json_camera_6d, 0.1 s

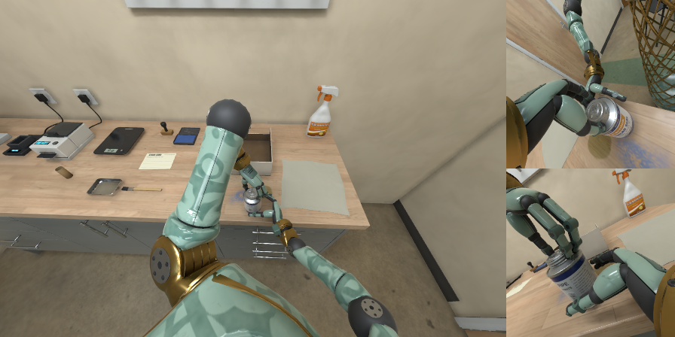R 13 130 623, -87 -15 47, 43 -69 58, 81, tips 13 -8 104, 18 87 105, 3 87 105. L 0 84 581, 1 65 76, -84 -41 36, 37, tips 11 -13 104, 19 -63 105, 4 -62 105. Camera 601, 0 -65 -76
{"right": {"position": [0.013, 0.130, 0.623], "rotation": [-0.235, -0.711, -0.663, 0.434, -0.687, 0.583], "gripper": 0.081, "thumb": [0.013, -0.008, 0.104], "index": [0.018, 0.087, 0.105], "middle": [0.003, 0.087, 0.105]}, "left": {"position": [0.000, 0.084, 0.581], "rotation": [-0.549, 0.637, -0.542, -0.836, -0.414, 0.361], "gripper": 0.037, "thumb": [0.011, -0.013, 0.104], "index": [0.019, -0.063, 0.105], "middle": [0.004, -0.062, 0.105]}}

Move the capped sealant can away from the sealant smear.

{"right": {"position": [0.044, 0.137, 0.605], "rotation": [-0.235, -0.710, -0.663, 0.426, -0.689, 0.587], "gripper": 0.081, "thumb": [0.013, -0.010, 0.104], "index": [0.018, 0.089, 0.105], "middle": [0.003, 0.089, 0.105]}, "left": {"position": [-0.012, 0.066, 0.572], "rotation": [-0.497, 0.657, -0.567, -0.868, -0.379, 0.321], "gripper": 0.022, "thumb": [0.015, -0.032, 0.100], "index": [0.018, -0.049, 0.102], "middle": [0.004, -0.059, 0.104]}}
